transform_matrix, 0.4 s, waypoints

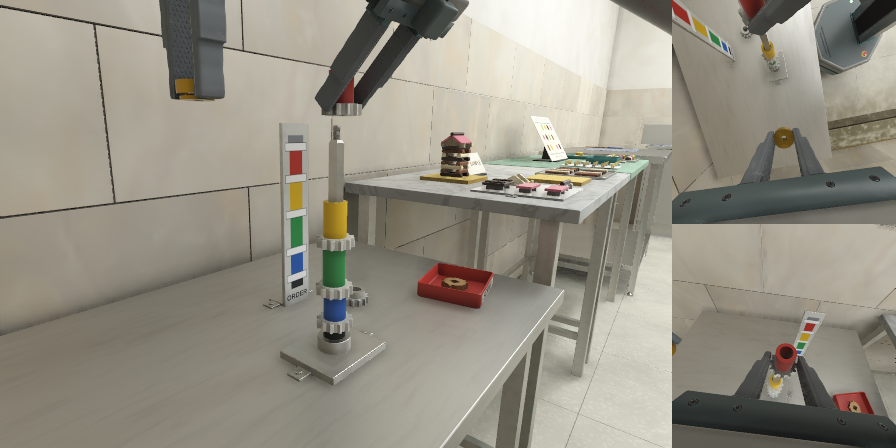R 645 123 354, 69 -15 -71, -20 -98 0, 48. L 681 325 353, 0 0 -100, -97 23 0, 33. Base. Camera 385 588 318, 49 -84 -23, -86 -50 1
right matrix: 0.696 -0.203 0.688 0.645 -0.142 -0.979 -0.145 0.123 0.704 0.004 -0.711 0.354; gripper: 0.048
left matrix: -0.226 -0.974 0.000 0.681 -0.974 0.226 0.003 0.325 -0.003 0.001 -1.000 0.353; gripper: 0.033
base: 0.000 0.000 0.000

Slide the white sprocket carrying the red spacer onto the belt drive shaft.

right matrix: 0.692 -0.199 0.694 0.649 -0.142 -0.980 -0.139 0.132 0.707 -0.002 -0.707 0.353; gripper: 0.038
left matrix: -0.226 -0.974 0.000 0.681 -0.974 0.226 0.003 0.324 -0.003 0.001 -1.000 0.354; gripper: 0.001
